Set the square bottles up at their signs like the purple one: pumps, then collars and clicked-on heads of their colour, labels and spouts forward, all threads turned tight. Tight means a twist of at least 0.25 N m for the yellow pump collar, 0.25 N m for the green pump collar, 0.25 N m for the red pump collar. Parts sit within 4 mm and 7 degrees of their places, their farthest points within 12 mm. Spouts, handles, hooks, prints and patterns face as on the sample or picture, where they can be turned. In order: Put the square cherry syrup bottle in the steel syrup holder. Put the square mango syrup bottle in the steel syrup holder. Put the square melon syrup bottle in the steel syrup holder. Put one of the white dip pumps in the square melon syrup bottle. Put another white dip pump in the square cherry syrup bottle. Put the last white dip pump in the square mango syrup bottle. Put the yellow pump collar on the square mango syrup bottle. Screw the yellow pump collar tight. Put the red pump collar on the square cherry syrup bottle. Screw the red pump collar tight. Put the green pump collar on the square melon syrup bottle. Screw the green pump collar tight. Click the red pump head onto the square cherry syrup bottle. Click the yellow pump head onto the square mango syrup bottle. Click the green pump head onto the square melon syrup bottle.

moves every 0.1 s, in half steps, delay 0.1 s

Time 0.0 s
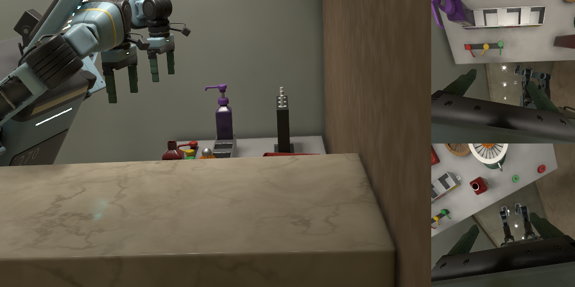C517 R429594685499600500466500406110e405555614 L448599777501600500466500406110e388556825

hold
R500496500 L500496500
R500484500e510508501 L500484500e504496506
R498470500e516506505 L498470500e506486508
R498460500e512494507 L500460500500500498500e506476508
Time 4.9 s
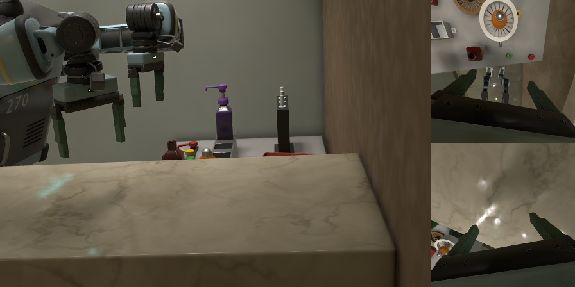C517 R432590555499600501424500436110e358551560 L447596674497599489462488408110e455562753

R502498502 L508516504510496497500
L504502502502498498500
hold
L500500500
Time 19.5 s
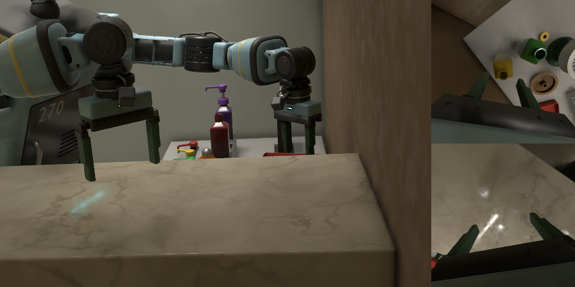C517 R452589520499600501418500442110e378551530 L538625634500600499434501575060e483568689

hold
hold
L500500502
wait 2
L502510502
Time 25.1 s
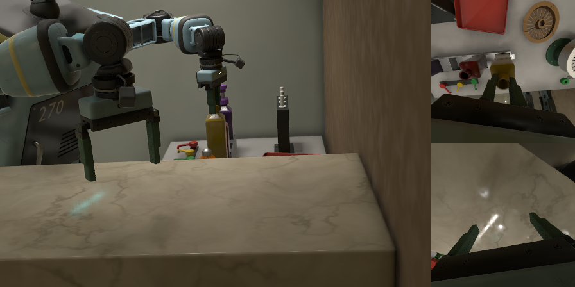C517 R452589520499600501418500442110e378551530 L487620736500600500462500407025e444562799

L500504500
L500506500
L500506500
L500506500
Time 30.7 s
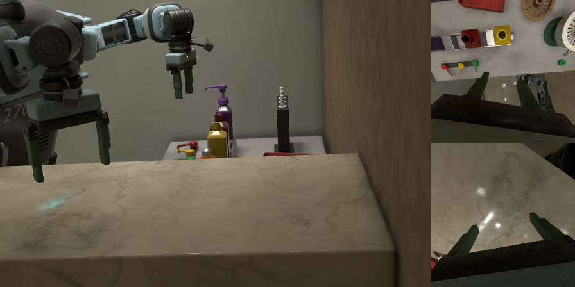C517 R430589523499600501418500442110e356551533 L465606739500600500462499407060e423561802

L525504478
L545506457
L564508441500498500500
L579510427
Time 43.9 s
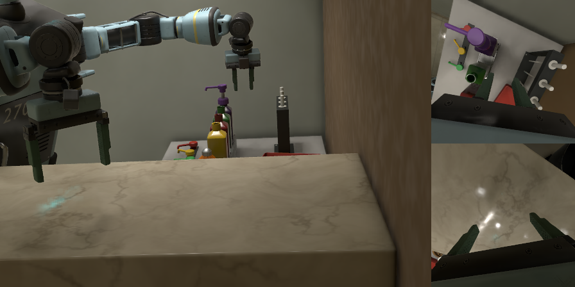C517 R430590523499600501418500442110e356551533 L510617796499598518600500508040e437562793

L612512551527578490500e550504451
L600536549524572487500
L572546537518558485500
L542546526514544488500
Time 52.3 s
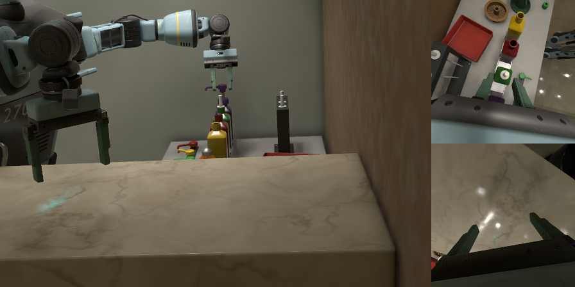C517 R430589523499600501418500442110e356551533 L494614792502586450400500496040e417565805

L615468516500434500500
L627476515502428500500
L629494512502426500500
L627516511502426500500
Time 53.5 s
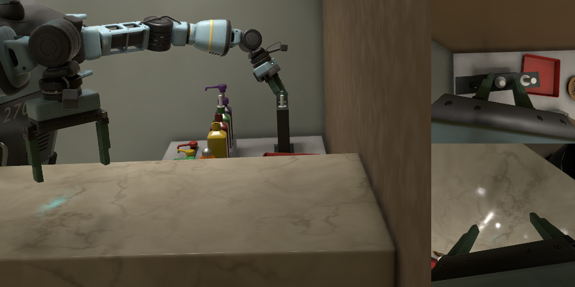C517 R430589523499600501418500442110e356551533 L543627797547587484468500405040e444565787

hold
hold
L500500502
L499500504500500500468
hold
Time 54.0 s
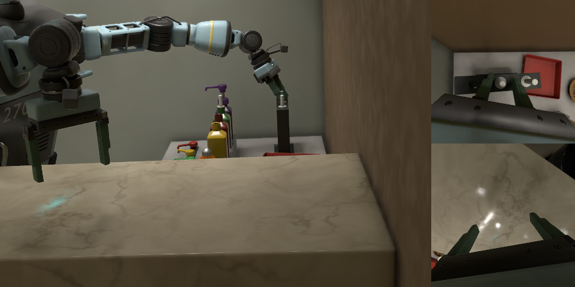C517 R430589523499600501418500442110e356551533 L543628797547587485468500405040e444566787

hold
hold
hold
hold
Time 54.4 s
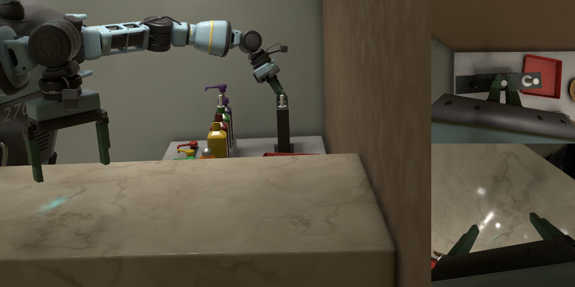C517 R430589523499600501418500442110e356551533 L543628798547587485468500405011e444566787

L500498502500500500497
L500486502
L500468500
L500440502500492500500
L500416502500482500500
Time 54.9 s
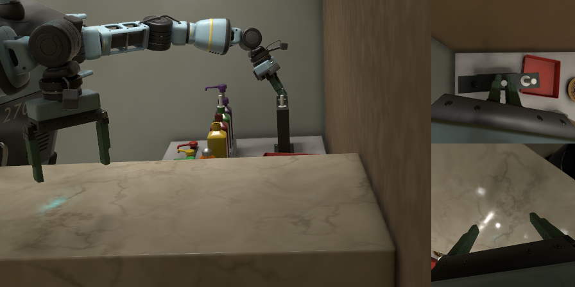C517 R430589523499600501418500442110e356551533 L543625798547587485468500405011e444565787

L501394504502474500500
L501382506502468500500
L501378506500466500500
Re502500500 L499380504500466500500e503460494
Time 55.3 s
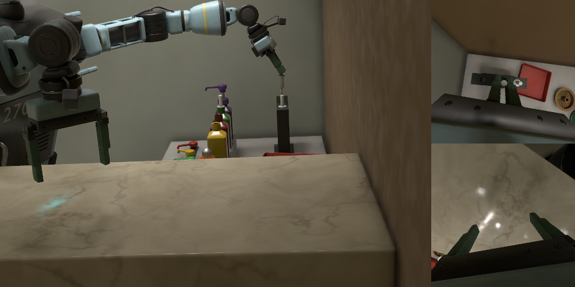C517 R430589523499600501418500442110e356551533 L543602799549587494486500401011e440559790

L496388501500470500500e504460487
L489404495502472500500e501470492
L467444482502474500500e480496517
L449476467500478498500e461514536
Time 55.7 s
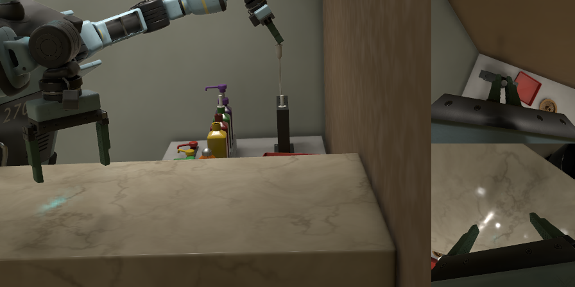C517 R430590523499600501418500442110e356552533 L543581799550587503507500400011e441551788

L432500459500478500500
L420510446500474500500
L413512439500470500500
L406512434498470500500
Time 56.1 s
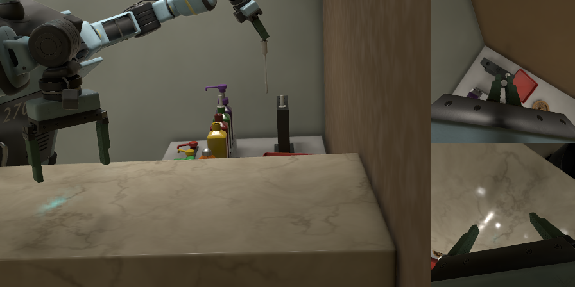C517 R430589523499600501418500442110e356551533 L528576789548586515528501404011e432556797

L400512433498468502500
L398514433500468502500
L402514433500468502500
L409514438498470502500
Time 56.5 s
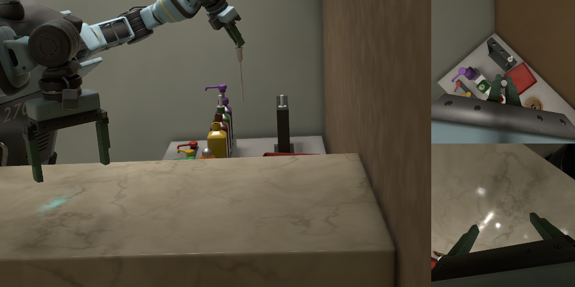C517 R430589523499600501418500442110e356551533 L507578775544586526550500414011e425561801

L424512450498476502500
L449510467498484502500
L471508480499492504500
hold
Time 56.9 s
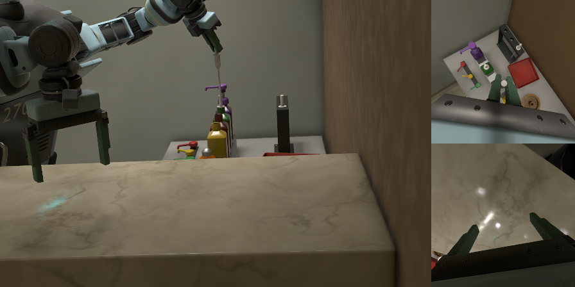C517 R430589523499600501418500442110e356551533 L491579764539586533565500424011e425561801

L497502496500500502500
hold
hold
hold
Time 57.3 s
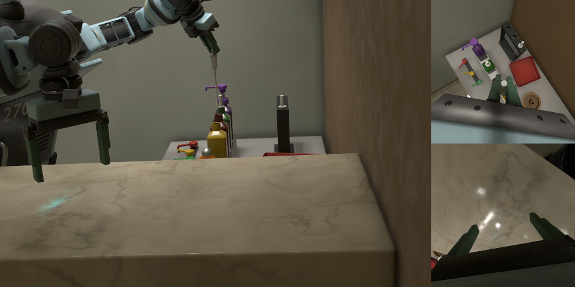C517 R430589523499600501418500442110e356551533 L490580763537586534566501425011e425560801

hold
L500502500
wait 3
L499506496
L501516492
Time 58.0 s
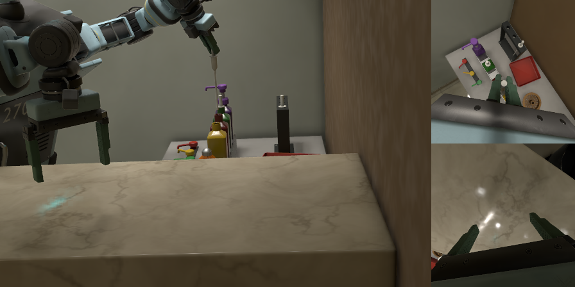C517 R430589523499600501418500442110e356551533 L490580763537586534566501425011e425560801

L501532492
L499548496
L500564498
L500574500498500500500
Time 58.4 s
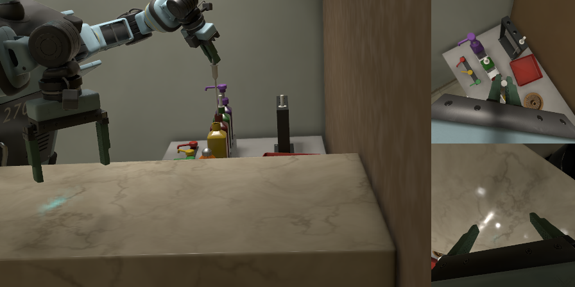C517 R430589523499600501418500442110e356551533 L490587761537586534566501425011e425562801

L502578500
L500580500
L500582498
L500580498498502500500
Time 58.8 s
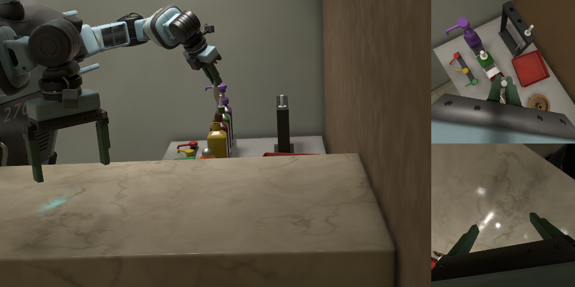C517 R430589523499600501418500442110e356551533 L490606762537587534566501425011e422564803

L500570498
L500560500
L500548500
L500536500
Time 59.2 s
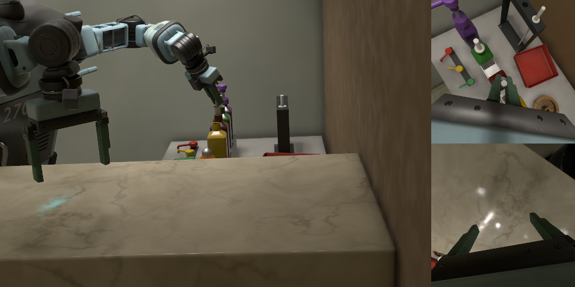C517 R430589523499600501418500442110e356551533 L490621762537587533566500425011e421565803

L500526498
L500518498498500500530
L500510500
hold
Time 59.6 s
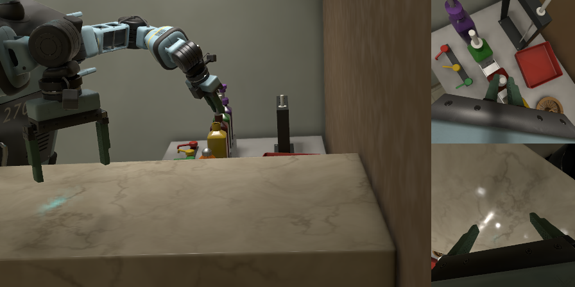C517 R430589523499600501418500442110e356551533 L490626761537587533566500425018e422565802

L500500500
hold
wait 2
L493486495
L486470490
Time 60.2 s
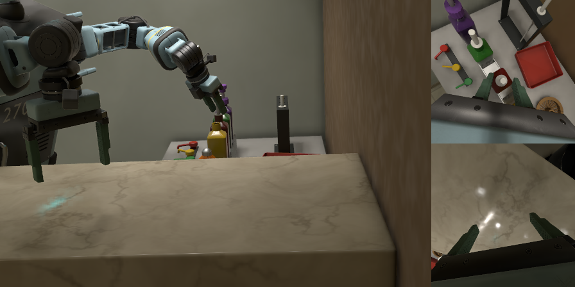C517 R430589523499600501418500442110e356551533 L490626761537587532566500425041e422565802

L479450483
L481438482
L512452496499500504500
L551472515495500507500
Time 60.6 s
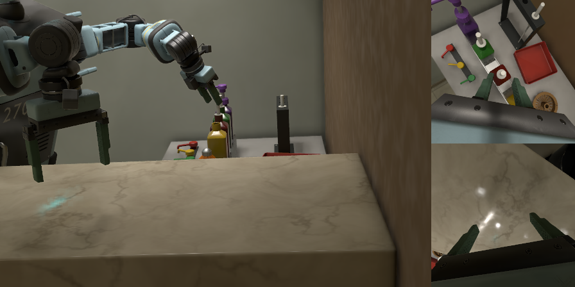C517 R430589523499600501418500442110e356551533 L486616758537587532566500425041e421565803

L588490534493500507500
L607498546493500509500
L614498549493500509500
L616498549493500507500e558478464
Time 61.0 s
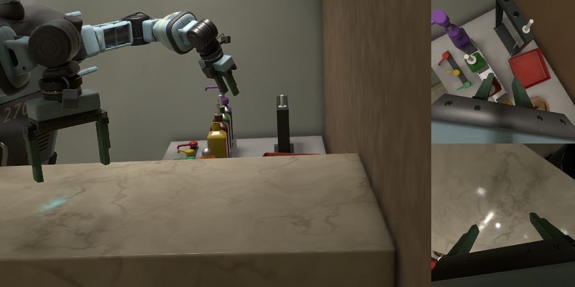C517 R430589523499600501418500442110e356551533 L503613765532590528566500425041e427563800

L609498545495500507500e559476458
L601498543495500507500e562476449
L591514542495502507500e561486445
L580528537495502505500
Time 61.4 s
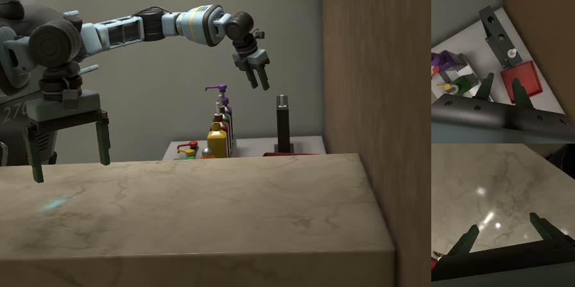C517 R430590523499600501418500442110e356551533 L526613775526594523566501425041e441558790

L563546532495500505500
L541554521497500505500
L522558513499500504500
L511548509498500502500
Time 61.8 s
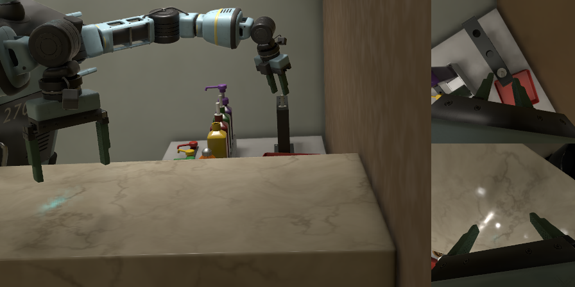C517 R430589523499600501418500442110e356551533 L540621782522596519566500425041e452559778

L507532505498500500500
L503516504
hold
hold
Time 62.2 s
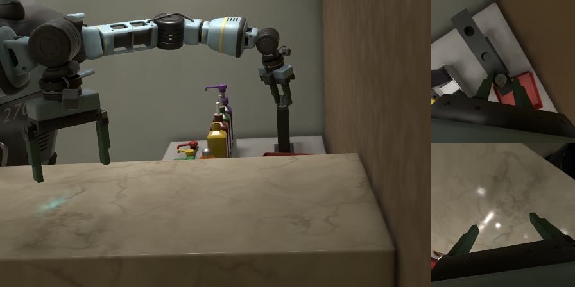C517 R430589523499600501418500442110e356551533 L542629783521596518566500425041e454563774

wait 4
L499500504
L497500506500500500468
hold
hold
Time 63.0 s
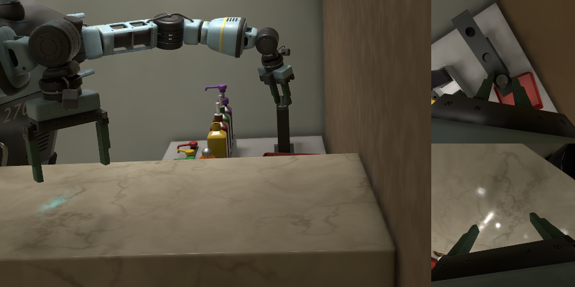C517 R430589523499600501418500442110e356551533 L541629784521596518566500425032e454563775

hold
L500496500
L500484500
L500468500500500500497
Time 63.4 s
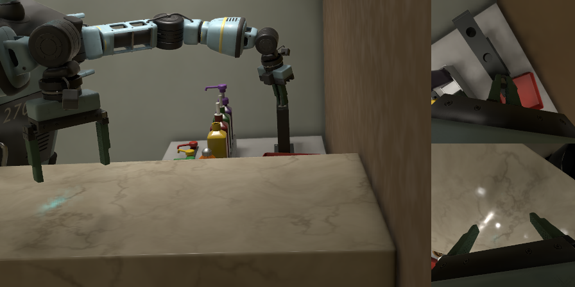C517 R430589523499600501418500442110e356551533 L541629784521596518566500425011e454563775

L500438500
L498408500
L498386500e496456501
L500376502e499450490
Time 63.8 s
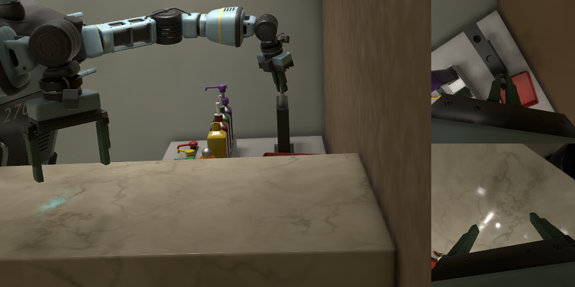C517 R430589523499600501418500442110e356551533 L541618784521596518566500425010e453558776

L500372500e503448481
L498374498
L491390493
L482414486
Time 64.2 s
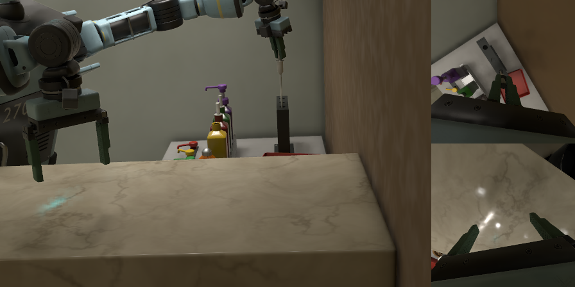C517 R430589523499600501418500442110e356551533 L541588784521596518565500424010e454547773

L466454472
L450488459
L439504452
L427508439e459516552
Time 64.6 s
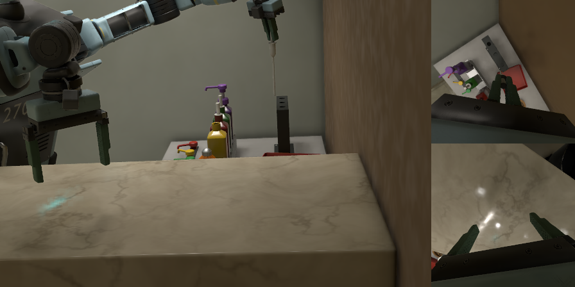C517 R430590523499600501418500442110e356551533 L534576778521596518565500424010e449544778

L417510429500500500500e462516546
L408512422e465518539
L402514419e472518530
L402514417e479512521
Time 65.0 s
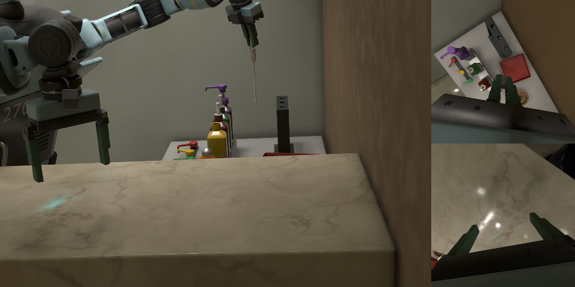C517 R430589523499600501418500442110e356551533 L519577765522596518565500424010e441548788

L402514417
L410510422
L420512430500500502500
L441510450
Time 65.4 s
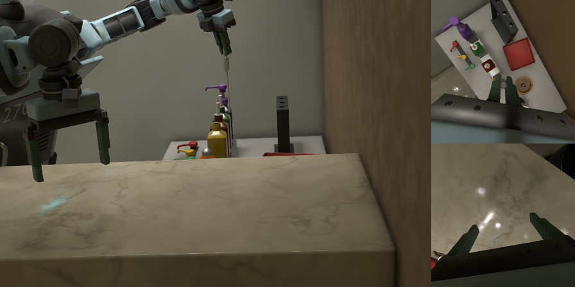C517 R430589523499600501418500442110e356551533 L499579747522596518565500424010e438550791

L461506469
L482504484
hold
L500502498
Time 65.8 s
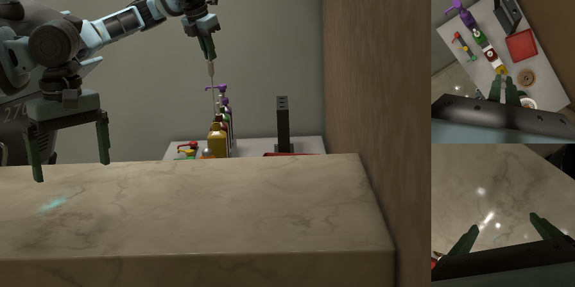C517 R430589523499600501418500442110e356551533 L487580738521596519565500424010e438550791

hold
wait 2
L501506494
L505514489
L505530491
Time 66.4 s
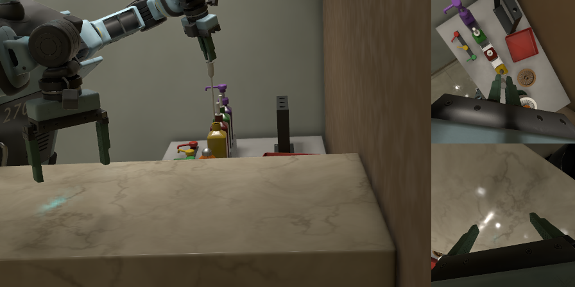C517 R430589523499600501418500442110e356551533 L487581737521596518565500424010e439549790

L502546498
L500562500498500500500
L500574500
L500580498e493518505
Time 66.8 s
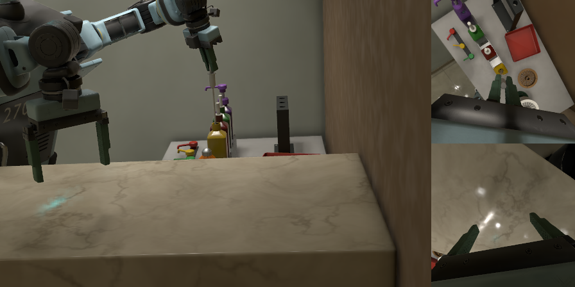C517 R430589523499600501418500442110e356551533 L488591736521596518565500424010e439552791

L502580498e495514507
L500580500e499514504
L500578500498500500500
L500570500
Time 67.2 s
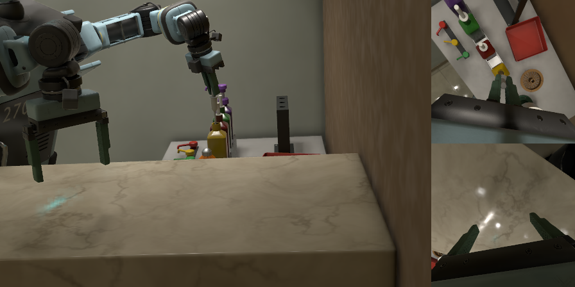C517 R430590523499600501418500442110e356551533 L488608736521596518565500424010e438556792

L500560500
L500546500
L500536498
L500526498
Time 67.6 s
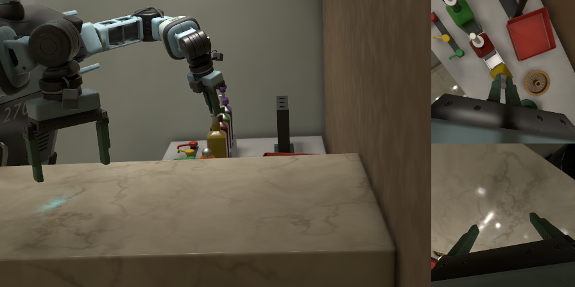C517 R430589523499600501418500442110e356551533 L488622736521596517566500424010e438559792

L500518498498500500530
L500508500
L500502500500500500500
L500500500
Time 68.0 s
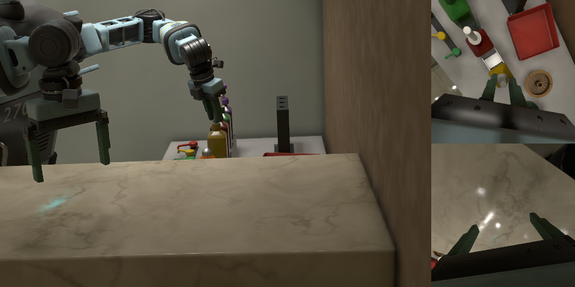C517 R430589523499600501418500442110e356551533 L488626736521596517566499425033e439560792

hold
hold
L496486499
L493470495500500500514
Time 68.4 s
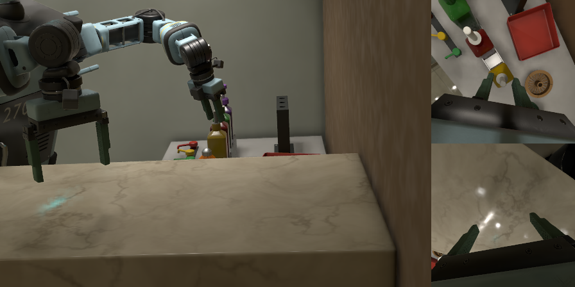C517 R430589523499600501418500442110e356551533 L488626736521596517566499425040e439560792

L488446488500498500500
L485432478500494500500
L491448451500488500500e537466463
L499474421500482500500
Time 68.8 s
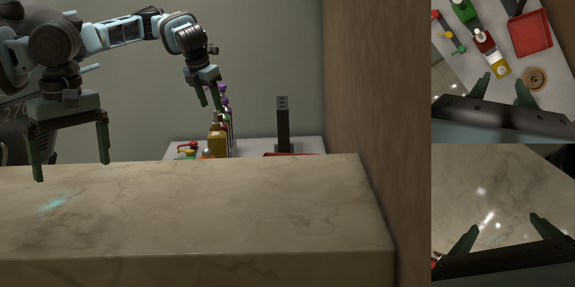C517 R430589523499600501418500442110e356551533 L485614731520596517568499427054e439558791

L506494398500478500500
L508506384500476502500
L510508380500476500500e571472383
L510510380500476500500e558478383
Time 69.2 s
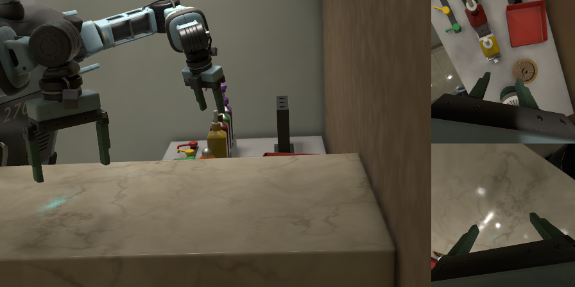C517 R430589523499600501418500442110e356551533 L487613708516597521579500439054e454550773

L509510378498476500500e549490376
L510510380498476500500e538500380
L511506377498476498500e527500375
L508510380498476498500e517504376
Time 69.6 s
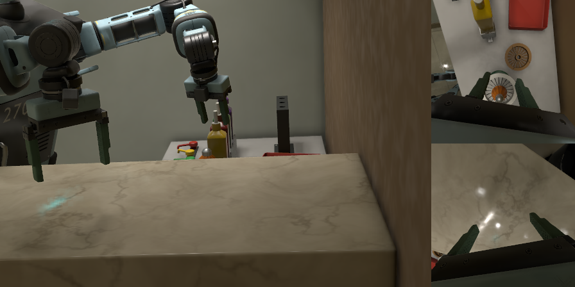C517 R430589523499600501418500442110e356551533 L489615681511597523589500455054e465547746

L508510380498476498500e507510378
L509512378498476500500e499520373
L510526382498476500500e488530372
L509546392498476498500e480540382
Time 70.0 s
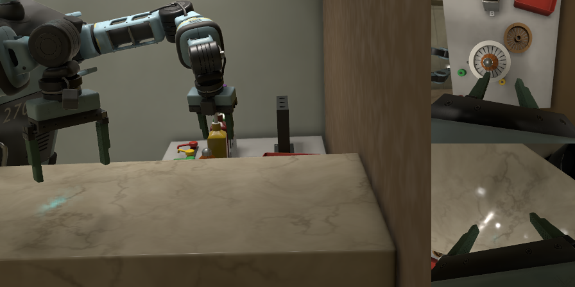C517 R430589523499600501418500442110e356551533 L491618654506597524596500473054e467550717

L508572414498476498500
L506600441498476498500
L504614469498476498500
L503620492498476498500
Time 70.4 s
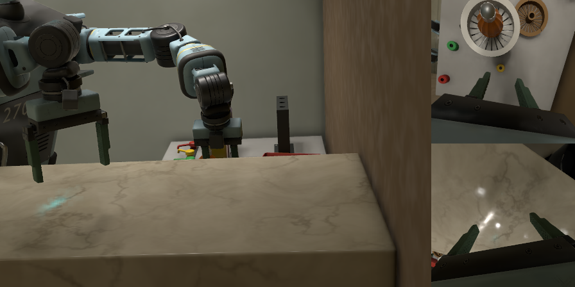C517 R430590523499600501418500442110e356551533 L492633638502597524599500490054e462562695

L503614504498478498500e483568478
L501596504500482498500e479556477
L500568502500486500500e481542480
L498544502498492500500e491530491
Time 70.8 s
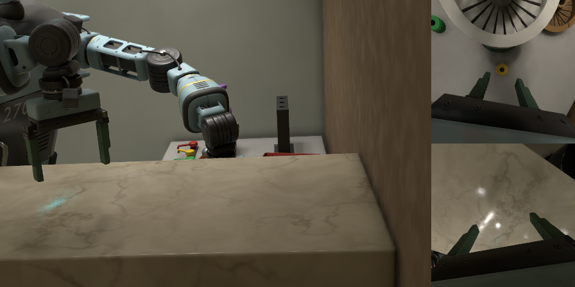C517 R430589523499600501418500442110e356551533 L491659638498597524600500508054e458577688

L502518500e495512497
Le498502498
L500502500500500500500
L500500500
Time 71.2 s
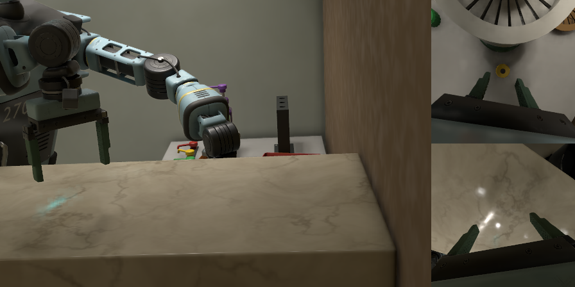C517 R430589523499600501418500442110e356551533 L491663638498597523599500510054e456581686

L500500500
L499512504
L499526510
L498540514
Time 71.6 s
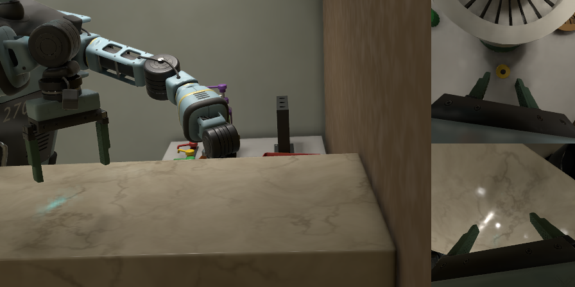C517 R430589523499600501418500442110e356551533 L491665638498597523599500510054e456581686

L498550514
L497546510500500502500
L499532506
L501516504
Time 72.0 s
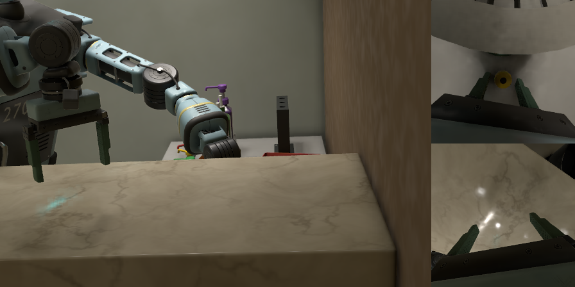C517 R430589523499600501418500442110e356551533 L491674641497597524599501511054e454587686

hold
hold
L500500498500500500479
hold
hold
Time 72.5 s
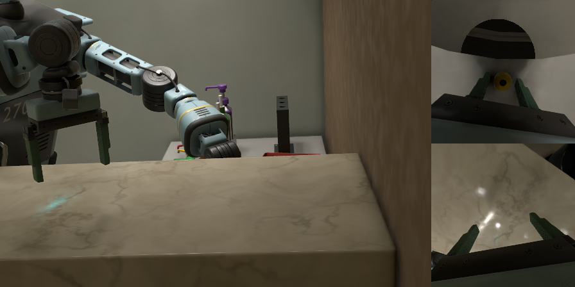C517 R430589523499600501418500442110e356551533 L491675642497597524599501510047e453589686

hold
L500500502500500500496
L500500502500500500496
L500496500
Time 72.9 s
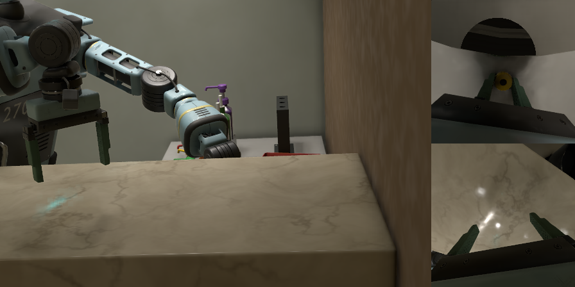C517 R430589523499600501418500442110e356551533 L491675642497597524599501510036e453589686

L500486500
L500468500
L500440502
L500412502500502500500e535436532
